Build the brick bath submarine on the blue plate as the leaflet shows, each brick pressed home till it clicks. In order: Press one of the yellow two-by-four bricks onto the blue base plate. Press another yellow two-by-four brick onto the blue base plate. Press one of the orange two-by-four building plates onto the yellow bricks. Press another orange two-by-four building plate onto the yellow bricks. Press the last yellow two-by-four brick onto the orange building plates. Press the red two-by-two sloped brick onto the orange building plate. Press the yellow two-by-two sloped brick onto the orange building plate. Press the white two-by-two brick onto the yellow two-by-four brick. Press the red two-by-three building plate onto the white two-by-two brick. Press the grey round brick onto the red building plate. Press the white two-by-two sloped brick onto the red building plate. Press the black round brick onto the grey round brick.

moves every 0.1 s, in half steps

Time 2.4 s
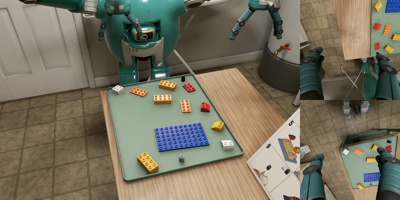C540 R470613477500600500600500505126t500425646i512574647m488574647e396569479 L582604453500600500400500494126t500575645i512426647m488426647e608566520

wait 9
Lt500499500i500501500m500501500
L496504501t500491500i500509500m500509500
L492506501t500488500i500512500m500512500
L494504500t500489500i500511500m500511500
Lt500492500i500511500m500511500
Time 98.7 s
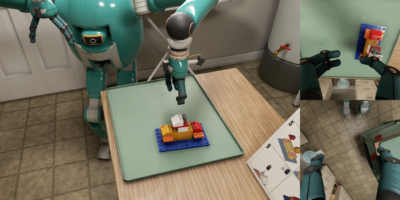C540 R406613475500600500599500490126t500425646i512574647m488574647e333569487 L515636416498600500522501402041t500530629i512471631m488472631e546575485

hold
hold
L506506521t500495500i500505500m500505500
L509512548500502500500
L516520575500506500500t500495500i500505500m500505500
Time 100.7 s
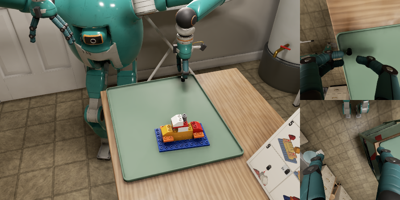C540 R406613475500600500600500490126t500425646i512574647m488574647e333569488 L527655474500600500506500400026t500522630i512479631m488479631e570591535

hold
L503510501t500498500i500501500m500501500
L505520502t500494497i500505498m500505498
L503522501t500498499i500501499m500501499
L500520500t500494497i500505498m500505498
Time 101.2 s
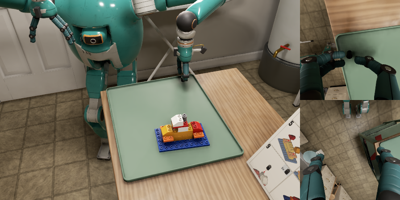C540 R406613475500600500600500490126t500425646i512574647m488574647e333569488 L528659474500600500506500400020t500518628i512481630m488482629e570591535

L500518500t500500501i500501501m500501501
L500512500t500499500i500502500m500502500
Lt500502502i500500501m500500501
Lt500498500i500502500m500502500
L500500500t500501501i500500501m500500501
hold
Lt500497501i500503501m500503501
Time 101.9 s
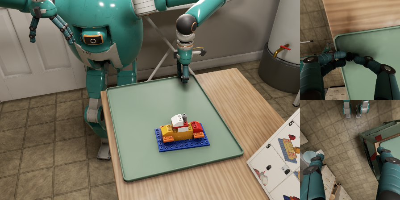C540 R406613475500600500600500490126t500425646i512574647m488574647e333569488 L528661474500600500506500400017t500518629i512483631m488484631e570591534

L500502500i500505500m500505500
Lt500495500i500505500m500505500
Lt500496500i500505500m500505500
L500498500t500499500i500505500m500505500
Lt500502500i500502500m500500499
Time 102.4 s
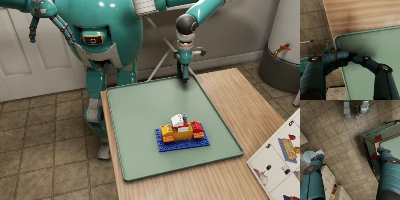C540 R406613475500600500600500490126t500425646i512574647m488574647e333569488 L528661474500600500506500400007t500514630i512490631m488489632e570591534

L500496500t500499498i500501498m500502498
L500488500t500495497i500502498m500503498
L501480496t500494496m500504498
L498476477t500495497
L494472453t500495498i500504498m500505498
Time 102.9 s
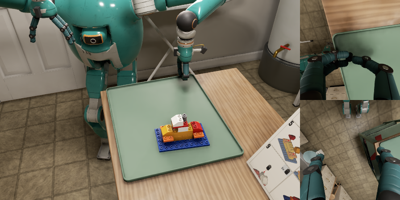C540 R406613475500600500600500490126t500425646i512574647m488574647e333569488 L527657470500600500506500400006t500513628i512490630m488489631e570590533

L492462424502498499500
L492452401504496501500
L489446387504496501500
L489446387504496501500e459464398
L489452385504496501500e450462401
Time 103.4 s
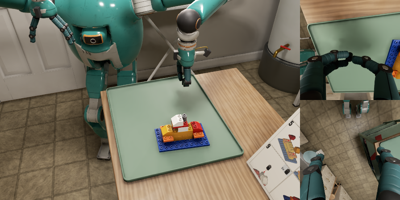C540 R406613475500600500600500490126t500425646i512574647m488574647e333569488 L525643443499600505509505401006t500512629i512490630m488489631e563582509

L490456378504494501500t500495497i500505498m500506497e438464397
L490466376504494501500e426474395
L490474378504494501500
L492480390504496499500
L494486400502496499500
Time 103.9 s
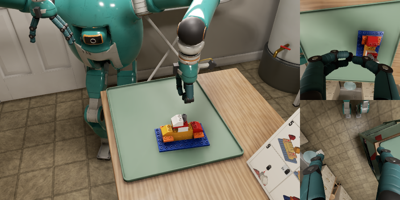C540 R406613475500600500600500490126t500425646i512574647m488574647e333569488 L521635411498599510513510401006t500512629i512490631m488489631e542576481

L495492415
L497502433499498498500
L499508456
L500508481
L502506495
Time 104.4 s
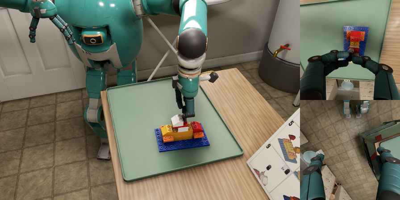C540 R406613475500600500600500490126t500425646i512574647m488574647e333569488 L520636399499599510514510402006t500512629i512490631m488489631e527581467

L503504501
hold
hold
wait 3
L500502500
hold
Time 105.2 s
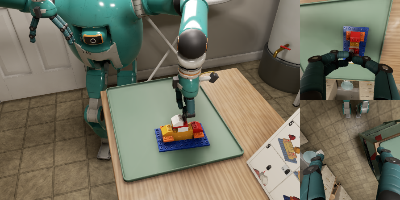C540 R406613475500600500600500490126t500425646i512574647m488574647e333569488 L520636399499600510514510402006t500512629i512490631m488489631e527581468

hold
hold
L501502496501500502500
L500506494
L499510496
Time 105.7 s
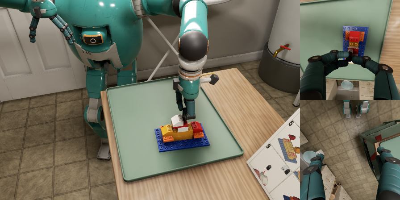C540 R406613475500600500599500490126t500425646i512574647m488574647e333569488 L520637398498599510514510402006t500512629i512490631m488489631e526582467

L500508500
L500506500
hold
L500504500
hold
